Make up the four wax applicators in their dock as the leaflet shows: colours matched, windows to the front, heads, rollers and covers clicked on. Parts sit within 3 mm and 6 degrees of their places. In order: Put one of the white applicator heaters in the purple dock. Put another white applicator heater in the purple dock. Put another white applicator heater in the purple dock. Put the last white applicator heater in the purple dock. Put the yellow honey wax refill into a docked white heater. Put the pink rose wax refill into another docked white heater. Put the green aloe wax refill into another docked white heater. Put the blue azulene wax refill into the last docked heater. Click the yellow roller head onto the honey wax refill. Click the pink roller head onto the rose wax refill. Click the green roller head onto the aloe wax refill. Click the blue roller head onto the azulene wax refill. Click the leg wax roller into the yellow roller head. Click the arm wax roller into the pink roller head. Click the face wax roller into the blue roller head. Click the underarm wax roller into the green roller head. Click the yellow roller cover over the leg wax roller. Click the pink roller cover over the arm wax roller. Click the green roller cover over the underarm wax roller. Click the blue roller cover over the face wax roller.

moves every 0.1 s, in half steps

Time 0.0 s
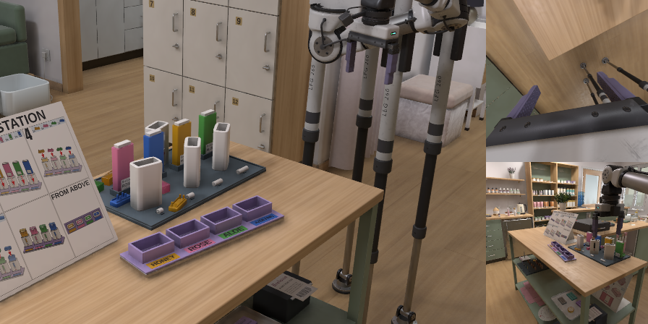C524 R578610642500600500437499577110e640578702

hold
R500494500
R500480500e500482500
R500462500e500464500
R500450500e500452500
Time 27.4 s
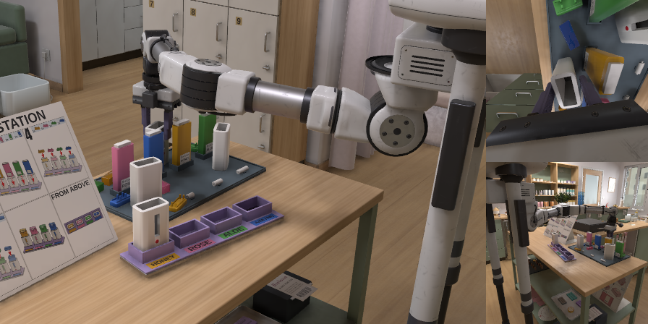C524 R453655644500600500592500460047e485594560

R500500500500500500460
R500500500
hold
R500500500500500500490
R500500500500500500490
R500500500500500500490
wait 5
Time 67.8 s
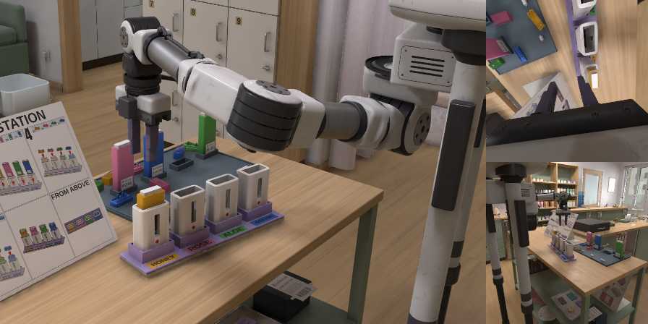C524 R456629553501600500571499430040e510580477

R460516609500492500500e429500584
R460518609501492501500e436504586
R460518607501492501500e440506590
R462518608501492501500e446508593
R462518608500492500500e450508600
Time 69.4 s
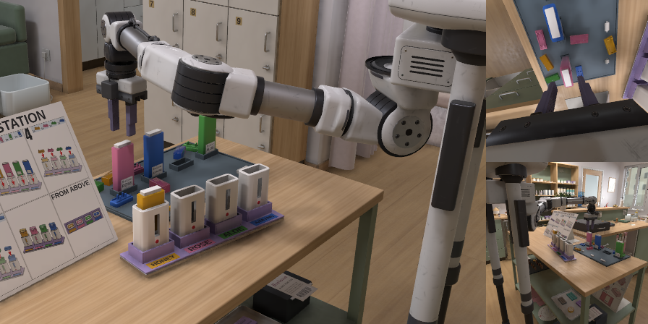C524 R439637603501600500580499439040e485584526

R499514499
R499530499
R499542499
R500546500
R500542500e499516496
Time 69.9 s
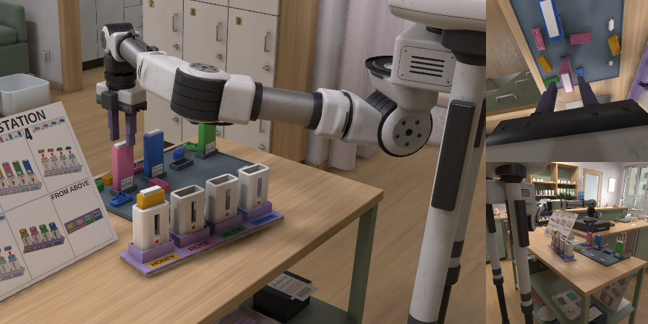C524 R438644603501600500579499439040e484588525

R500534500e499510499
R499520501
R500512500
R500506500
hold
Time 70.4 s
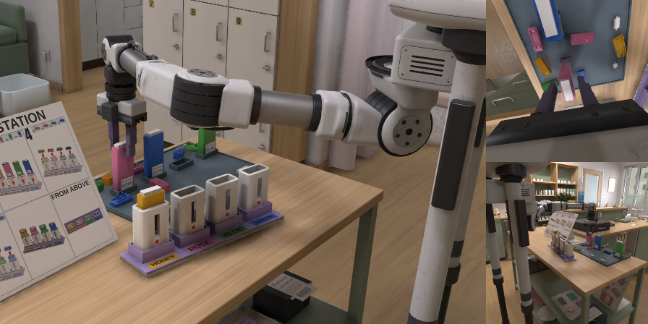C524 R438650603501600500580499439040e484590525

hold
R500500500500500500460
hold
hold
hold
hold
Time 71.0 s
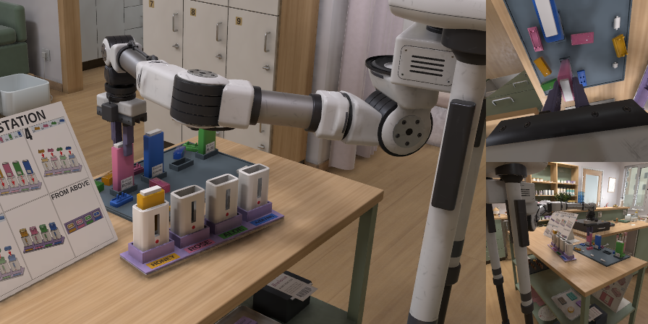C524 R438650603501600500580499439021e484590525

hold
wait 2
R500484500
R503464497
R514438486
R529424473500502500500e515456464
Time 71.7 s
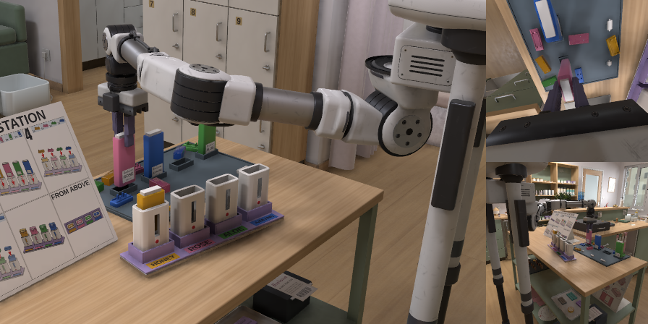C524 R440642601501600500579499439021e485587524

R549428453500506500500e522454440
R564440440500508500500e529462422
R573450428500508500500e536470409
R575454426500508500500e539474415
R575456426499508499500e544476415
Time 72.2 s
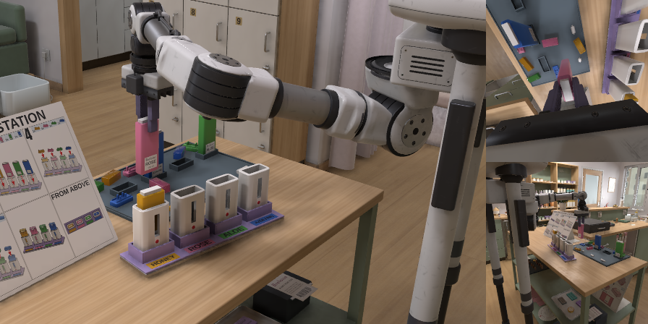C524 R456628585500600500575500434021e492578505

R577456427499508499500e547478420
R577456427500508497500e551480422
R577456427500508497500e556484423
R575456426500508500500e560486427
R574458427500508500500e563490430
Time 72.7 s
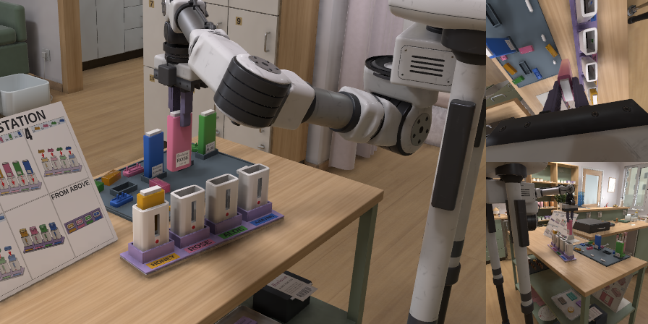C524 R475617567500600500571500429021e505573485

R573468431499508499500e561496434
R564482440500508497500e556504443
R545504457
R522520477
R507520493
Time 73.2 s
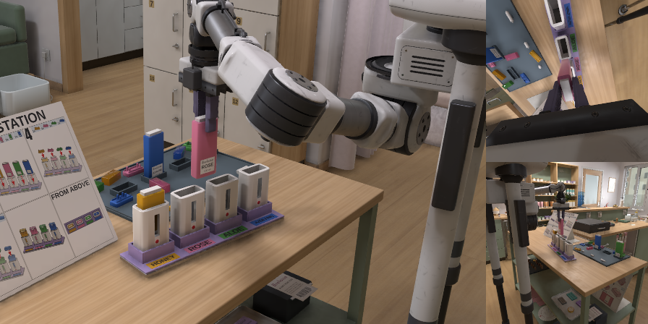C524 R486616556501600500568500426021e517575473

R501508499
hold
hold
R496502496
R489504492
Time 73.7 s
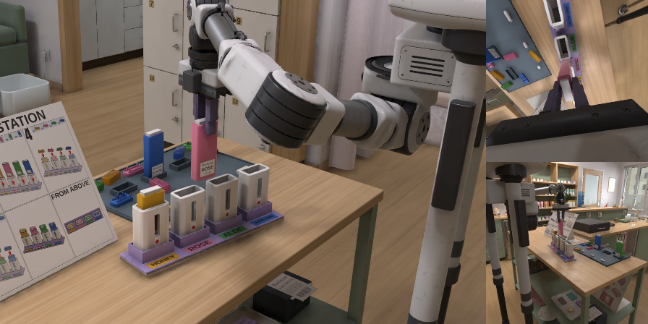C524 R486617555501600500568500426021e517575472

R481506485
R479508479
R477510478
R476510476e508506491
R479508482
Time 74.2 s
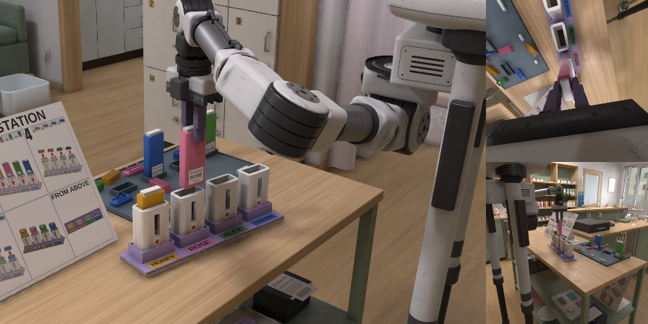C524 R481619551501600500568500426021e518578470

R486508486
R494512494
R499518499
R500532500
R500548500
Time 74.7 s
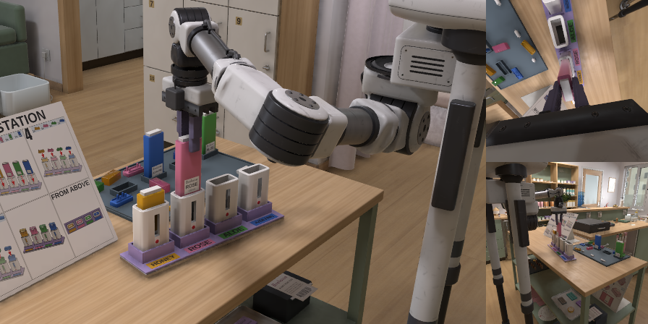C524 R479623549501600500568500426021e518581469

R500562500e500530492
R500568500e499528496
R500568500e500528494
R500562500e499528496
R500548500
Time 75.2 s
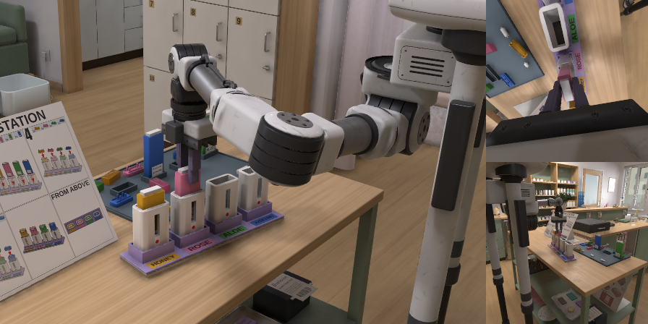C524 R479640549501600500568500426021e518588468

R500532500
R500520500
R500512500
R500506500
hold
hold
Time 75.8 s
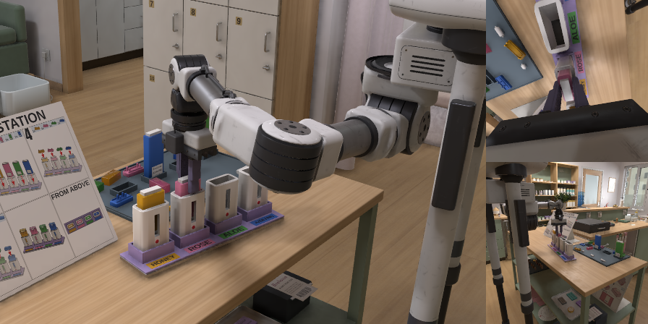C524 R479645549501600500568500426021e518591467

R500502500500500500514
hold
hold
hold
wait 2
R500490500
